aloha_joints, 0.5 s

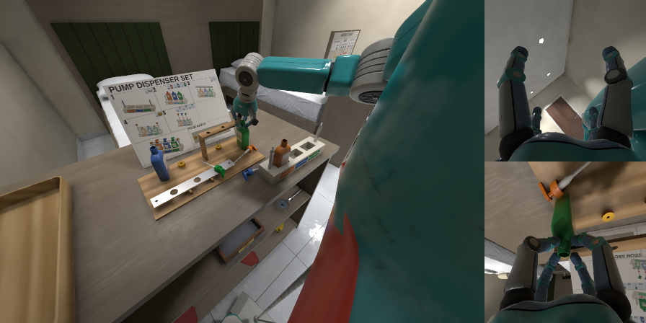R joints 16 48 -18 85 32 -73 4, 483 -517 910, 32 -25 -91, 93 24 27, 27, tips 0 -20 123, 21 0 123, 0 20 124, -20 0 124. L joints 43 -7 2 118 -39 73 -116, 229 105 1492, -71 -41 57, -59 79 -17, 126, tips 0 73 123, 73 0 123, 0 -73 123, -73 0 123. Torso joints 609. Base. Head -52 41. Camera 128 -66 1211, 46 -59 -66, -78 -62 0
[0.748, -0.123, 0.036, 2.060, -0.677, 1.277, -2.026, 1.00, 0.000, 0.073, 0.123, 0.073, 0.000, 0.123, 0.000, -0.073, 0.123, -0.073, 0.000, 0.123, 0.282, 0.845, -0.311, 1.481, 0.555, -1.276, 0.069, 0.21, 0.000, -0.020, 0.123, 0.021, 0.000, 0.123, 0.000, 0.020, 0.124, -0.020, 0.000, 0.124, 0.609, 0.000, 0.000, 0.000, -0.902, 0.722]

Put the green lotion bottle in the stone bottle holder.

[0.748, -0.123, 0.036, 2.060, -0.677, 1.277, -2.026, 1.00, 0.000, 0.073, 0.123, 0.073, 0.000, 0.123, 0.000, -0.073, 0.123, -0.073, 0.000, 0.123, 0.282, 0.845, -0.311, 1.481, 0.556, -1.277, 0.069, 0.01, 0.000, -0.006, 0.118, 0.004, 0.000, 0.117, 0.000, 0.002, 0.116, -0.002, 0.000, 0.116, 0.609, 0.000, 0.000, 0.000, -0.900, 0.721]
